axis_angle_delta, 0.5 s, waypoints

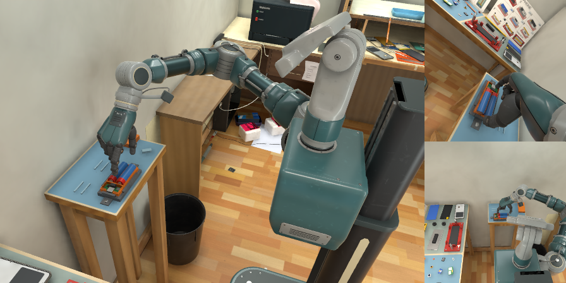R 506 31 68, 2 2 -100, 1 100 2, 51, tips 14 2 124, 15 91 125, 7 44 69, -10 40 61, -22 39 55. Base. Camera 112 597 661, 21 -76 -62, -95 -31 5

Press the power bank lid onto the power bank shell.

position: 9.4 -12.5 0.1; rotation: -0.11 -0.95 -0.28 11.3; gripper: 5.0; thumb: 0.0 0.0 0.0; index: 0.0 0.0 0.0; middle: 0.0 -0.1 0.5; ring: 0.0 0.0 0.5; little: 0.1 0.0 0.3
base: 0.0 0.0 0.0
